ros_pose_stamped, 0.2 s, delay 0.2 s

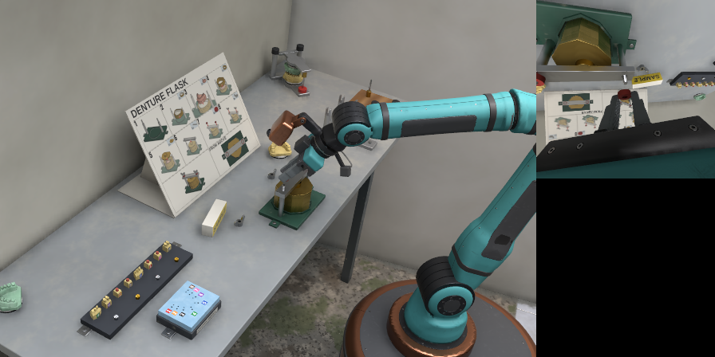R 402 352 145, 51 36 -78, -59 81 -1, 21. Camera -508 1388 1142, 55 -59 -59, -69 -72 8
pose: {position: {x: 0.4016, y: 0.3517, z: 0.1452}, orientation: {x: -0.296, y: 0.896, z: 0.099, w: 0.316}}
gripper: {position: 0.0208}

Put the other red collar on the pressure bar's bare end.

pose: {position: {x: 0.3984, y: 0.3545, z: 0.1432}, orientation: {x: -0.299, y: 0.895, z: 0.101, w: 0.315}}
gripper: {position: 0.0000}
